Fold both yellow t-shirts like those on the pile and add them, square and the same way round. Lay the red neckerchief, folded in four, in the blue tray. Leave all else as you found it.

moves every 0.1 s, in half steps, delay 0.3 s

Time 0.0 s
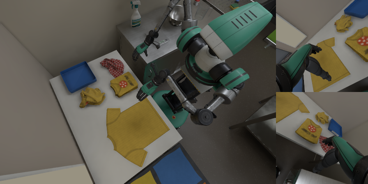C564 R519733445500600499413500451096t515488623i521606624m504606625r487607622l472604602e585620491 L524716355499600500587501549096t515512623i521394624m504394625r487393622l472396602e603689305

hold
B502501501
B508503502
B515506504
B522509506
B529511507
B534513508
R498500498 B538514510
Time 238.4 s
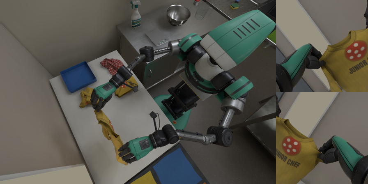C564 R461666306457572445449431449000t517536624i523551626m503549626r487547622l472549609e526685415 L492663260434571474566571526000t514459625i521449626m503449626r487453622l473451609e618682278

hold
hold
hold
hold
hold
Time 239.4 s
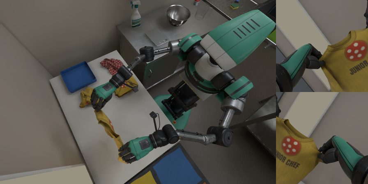C564 R461666306457572445449431449000t517536624i523551626m503549626r487547622l472549609e526686415 L492663260434571474566571526000t514459625i521449626m503449626r487453622l473451609e618682278

hold
hold
hold
hold
hold
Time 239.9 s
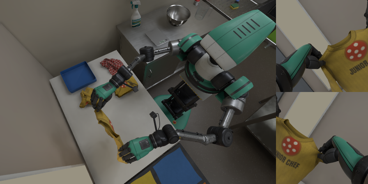C564 R461666306457572445449431449000t517536624i523551626m503549626r487547622l472549609e526686415 L492663260434571474566571526000t514459625i521449626m503449626r487453622l473451609e618682278

hold
hold
hold
hold
hold
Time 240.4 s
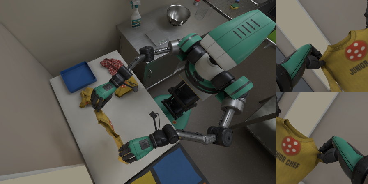C564 R461666306457572445449431449000t517536624i523551626m503549626r487547622l472549609e526686415 L492663260434571474566571526000t514459625i521449626m503449626r487453622l473451609e618682278

hold
hold
hold
hold
hold
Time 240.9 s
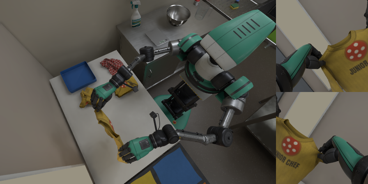C564 R461666306457572445449431449000t517536624i523551626m503549626r487547622l472549609e526686415 L492663260434571474566571526000t514459625i521449626m503449626r487453622l473451609e618682278

hold
hold
hold
hold
R504510502 L504510502
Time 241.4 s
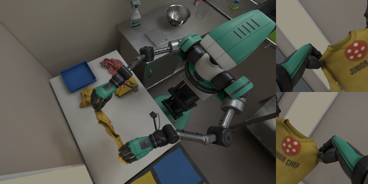C564 R461666306457572445449431449000t517536624i523551626m503549626r487547622l472549609e526686415 L492663260434571474566571526000t514459625i521449626m503449626r487453622l473451609e618682278

R508524502 L508524504
R512538506 L512538508
R518546507498500500500 L516546509
R522548509 L520548511
R524544513 L525544515
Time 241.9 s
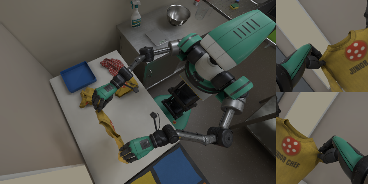C564 R462670306457572445449431449000t517536624i523551626m503549626r487547622l472549609e526689417 L493667261434571474566571526000t514459625i521449626m503449626r487453622l473451609e620685277

R531538515 L529538517
R535536519 L533536519e536520487
R539532523 L537532523
R541530525 L541530525
R543530525 L543528527
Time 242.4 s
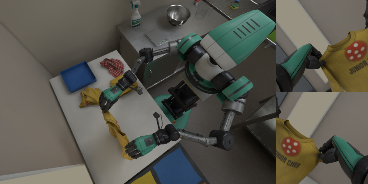C564 R469682310457571445449430450000t517536624i523551626m503549626r487547622l472549609e527699424 L500679264434570474565571526000t514459625i521449626m503449626r487453622l473451609e627693274

R543530525e505520540 L541528525
R539532525 L539532525
R537534523 L539534523
R537534521502498498500 L537532521502500498500
R539534521504498498500 L537534521
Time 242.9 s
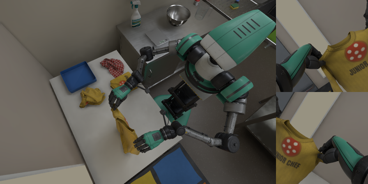C564 R480690317456571445449430450000t517536624i523551626m503549626r487547622l472549609e529706434 L510687271434570474565571526000t514459625i521449626m503449626r487453622l473451609e638699272

R537534521504500498500 L535534523500500496500e534506495
R537534521 L535536521500500496500
R535534521502500498500 L535536521
R535536521 L537536521502502498500
R535536521502500498500 L535536521
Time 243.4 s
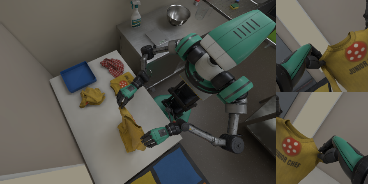C564 R489698322457572446449431449000t517536624i523551626m503549626r487547622l472549609e531710440 L519695276435572474566570527000t514459625i521449626m503449626r487453622l473451609e645702271

R537538519502500496500 L535536521502500496500
R535538519 L535538521
R535538519502500498500 L535538519
R535540519 L533540519500500498500
R535540519504500498500 L533538519502500496500
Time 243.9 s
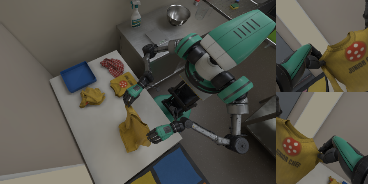C564 R498708328459574447447433448000t517536624i523551626m503549626r487547622l472549609e536716449 L529706282437573475568568527000t514459625i521449626m503449626r487453622l473451609e656705271

R533540519e513504526 L533540519
R533540519502498498500e513504526 L533540519
R533540519502498498500e517510525 L533542519500500498500e528500501
R533540517502500498500e519512521 L531542517500500496500
R529536515502500498500 L527536515
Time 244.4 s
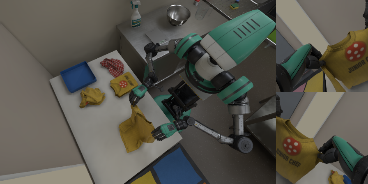C564 R507719334460575448446435447000t517536624i523551626m503549626r487547622l472549609e540718456 L538717287438575476569567528000t514459625i521449626m503449626r487453622l473451609e664708272

R524534513502500498500 L524532513502500498500
R518526509 L518524509502500498500
R512518506 L512518508
R506510504 L506510504
hold
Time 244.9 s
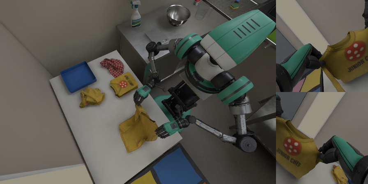C564 R514728337461577449445436446000t517536624i523551626m503549626r487547622l472549609e544721460 L544726291439576476570565528000t514459625i521449626m503449626r487453622l473451609e669708273

hold
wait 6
R504504506502500498500 L506504506
R510512512 L512512512500500498500
R519520517502500498500 L519520517502500496500
R523524521504500498500 L521526521502500496500
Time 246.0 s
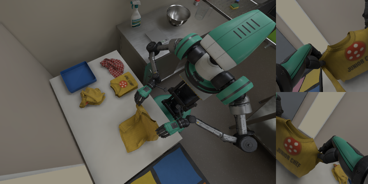C564 R515730338461577449445436446000t517536624i523551626m503549626r487547622l472549609e545722461 L545728291440576476571565528000t514459625i521449626m503449626r487453622l473451609e670708273

R523526523504500496500 L523528523502500496500
R523528523504500496500 L525530523502500496500
R525530523504498496500 L525528523502500496500
R525530525504498496500 L525528523500500496500
R525528523504500498500 L523530521500500494500
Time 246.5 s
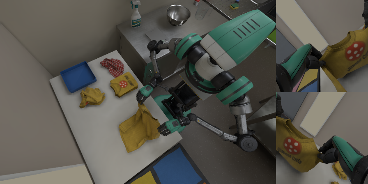C564 R520736343463579451443439444000t517536624i523551626m503549626r487547622l472549609e548721467 L550734297442578477573562529000t514459625i521449626m503449626r487453622l473451609e673710274

R523530523504500498500 L523530523
R523530523 L523530523502500498500
R523530523 L523530523
R523530523 L523530523
R523530523 L523530523
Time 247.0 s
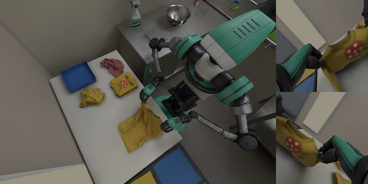C564 R526744350465582454442442442000t517536624i523551626m503549626r487547622l472549609e552720474 L557742303445580478575559530000t514459625i521449626m503449626r487453622l473451609e676712276

R525530523e513492518 L523530523
R525532523e511490518 L525532521
R523532521 L525532521
R523530521 L525532521
R525530521 L525532521e508504506
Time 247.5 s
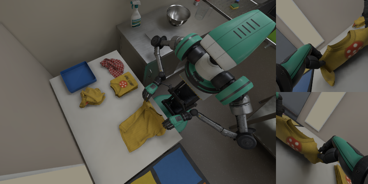C564 R533752356465582454442442442000t517536624i523551626m503549626r487547622l472549609e556718479 L563750309445581478575559530000t514459625i521449626m503449626r487453622l473451609e679715279

R527530519498500502500 L525530517498500502500
R527532519 L527530517498500504500
R527532519496500502500 L529534519498500504500
R527532519496500504500 L529532517498500504500
R527532519496500504500 L527530517498500504500
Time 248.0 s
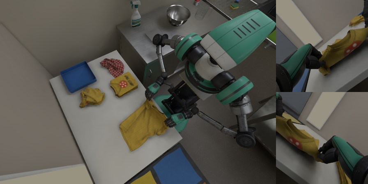C564 R539760362464581453443441442000t517536624i523551626m503549626r487547622l472549609e561718483 L569759314444580478574560530000t514459625i521449626m503449626r487453622l473451609e682717281

R523528517 L525528515498500504500
R519524515498500502500 L522526513498500504500
R516518511498500502500 L516520507
R512514508 L510512506500500502500
L506506504
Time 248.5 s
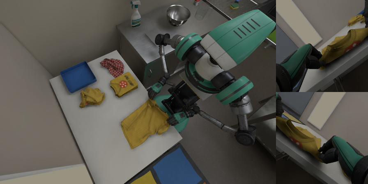C564 R546768367462579451444438444000t517536624i523551626m503549626r487547622l472549609e566718485 L576767319441577476572564528000t514459625i521449626m503449626r487453622l473451609e685719284

hold
hold
hold
hold
Rt502533485i496479490
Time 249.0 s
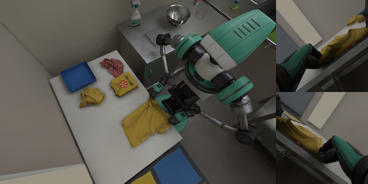C564 R548771368461578451445438445000t517536624i523551626m503549626r487547622l472549609e567719486 L578769320440576476571565528000t514459625i521449626m503449626r487453622l473451609e686720285

Rt501523491i497488495m501497497r500506500l498506501 Lt504477490i499511495m501502497r499494501l498494501
Rt499502498i499508500m500512499r499515501l498515501 Lt502501497i500494499m501489500r499483502l498483501
Rt498487500i499517499m500523501r499523500l499522500 Lt501519500i499483500m501485500r500481500l499476500
Rt498482500i500518499m501517499r501518500l501516500 Lt501522500i499481499m500481500r500481500l501483499
Ri500515499m501512499r501510499l501508499 Li499485500m500488500r501490499
Rt500494501i500506500m500504499r501504499l502505499 Lt500506500i500494500r501495499l501497499
Ri500501500 Li500499500
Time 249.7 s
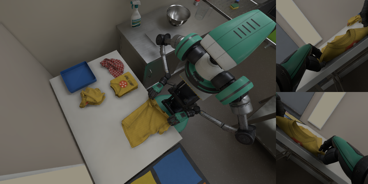C564 R548770368461578451445438444026t515527624i521567626m504568626r487569622l471570610e567719486 L578769320440576476571565528024t515473625i521434626m504434626r487433623l471429610e686720285

Rt500501500i500499500
hold
hold
hold
hold
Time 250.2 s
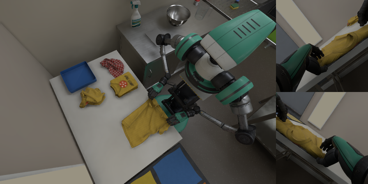C564 R548770368461578451445438444036t515522624i521572625m504572625r488573621l473575609e567719486 L578769320440576476571565528036t515479625i521428625m504428626r488428622l472426609e686720285

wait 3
R496498508498500498500t500496500i500504500m500504500r500504500l500504500 L504498492502502500500t500504500i500496500m500496500r500496500l500496500
R489496516498498496500 L509496484506504498500
R481492525500496492500 L515492471510506496500
R475490531502496490500 L519490465514508496500
R471488537504496488500 L521488459516508493500r500499500
R471488537504496486500 L521488457516506493500
R473486533503496484500 L519486457516506493500
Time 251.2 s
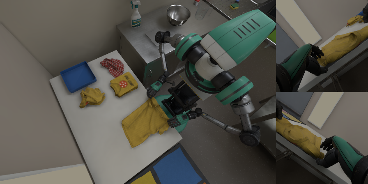C564 R544769373466579449443440444043t515518624i521576625m504576625r488577621l473578609e563710489 L581768315441579483574561529044t515483625i521424625m504424626r488424622l472422609e689711281

R473482527503496484500 L515486459516508491500
R475480517507496484500 L511482464516506487500
R476478507511498484500 L505478468513504484500
R474472499515500483500 L495474468511502480500
R472466495517500483500 L489470468509500478500
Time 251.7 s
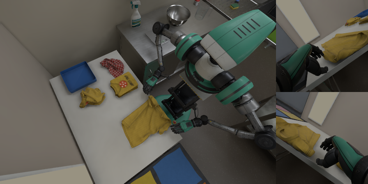C564 R537765380480585452438451439044t515518624i521576625m504576625r488577621l473578609e555691491 L585765305447585499580550533044t515483625i521424625m504424626r488423622l472422609e693692276

R470462491517500483500 L483464469509500478500
R470464487517500481500 L479464473509500476500
R471466485517502483500 L475466477507500478500
R473470483516502487500 L475468483505498480500
R475472479516500489500 L473470483503498480500
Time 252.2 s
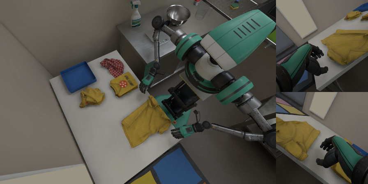C564 R530757379494593465432470433044t515518624i521576625m504576625r488577621l473578609e552682490 L583757297465593508588530536044t515483625i521424625m504424626r488423622l472422609e694682275

R477474475516500489500e489566478 L473472483501500480500
R479474471518500489500 L471472483501500480500
R479476469518500489500 L469472483503500482500
R481478469514500492500 L469476485503500484500
R485482470512500494500 L473480485501500484500
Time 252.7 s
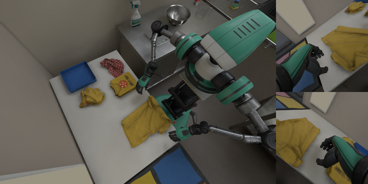C564 R524750373504598479429488431044t515518624i521576625m504576625r488577621l473578609e550696485 L577749292482598510592513537044t515483625i521424625m504424626r488423622l472422609e689688274

R489486476510500496500 L480484489500500488500
R491490482508500496500 L486488492500500492500
hold
R500498498
hold
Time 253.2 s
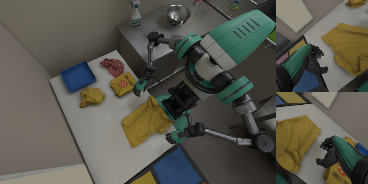C564 R521746367510599489429500430044t515518624i521576625m504576625r488577621l473578609e545708475 L571744289494599512593501537044t515483625i521424625m504424626r488423622l472422609e681696272

L500498502
R502500498t500504500i500497500m500497500r500498500l500497500 Lt500497500i500503500m500503500r500503500l500504500
R506500488500494502500t500509500i500492500m500491500r500492500l500491500 L490500502500504500500t500494500i500505500m500506500r500505500l500506500e490500496
R513500478500486502500t500512500i500488500m500488500r500489500l500488500 L480500507498510500500i500505500r500505500l500506500
R521502465500478504500t500511500i500488500m500488500r500489500l500488500 L468502509498514500500t500495500i500505500m500506500r500505500l500505500
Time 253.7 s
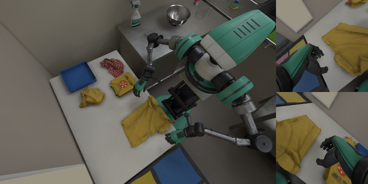C564 R521745366511599490429501430043t515518624i521576625m504576625r488577621l473578609e544709473 L571744289494599512593501537044t515483625i521424625m504424626r488423622l472422609e680697271

R529504455502472504500t500502500i500498500m500499500l500495500 L460506511496518500500t500496500i500504500r500504500
R530508453502468504500t501512497i500494498m500496499r500494500l500496500 L456508511494522500500t500493498i500504499m500502499r500503500
R531510455502468504500t500502500i500496500m500496500r500497500 L458512513494522500500t500498500i500501500
R529512459500468506500t500501501r500498500 L460514513496520500500t500494499i500503500m500502500
R529514461500468506500t500502500i500499500m500499500 L462516513496520500500t501488497i500507498m500504499
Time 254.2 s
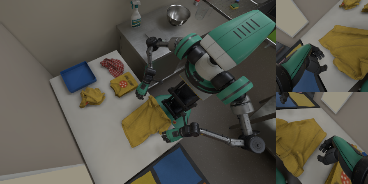C564 R527747357510599493445500416016t515532624i521563625m504564625r488562621l473564609e542715465 L562745291497599510597501524026t516474624i521432625m504433625r488431622l472430609e671702271

R527516465500468506500t502517494i499492497m500495498 L464518513494522500500t499502500i500499500m500499500
R527520467502468504500t500499500i500500501m501500500 L464520513494522500500i500497501
R527522469502468504500t499494502i500502501m500501500 L466522515496520500500t499508502m500498501
R525522471500468504500m500502501 L466524515496520500500
R525524475500468504500 L468526513494522500500
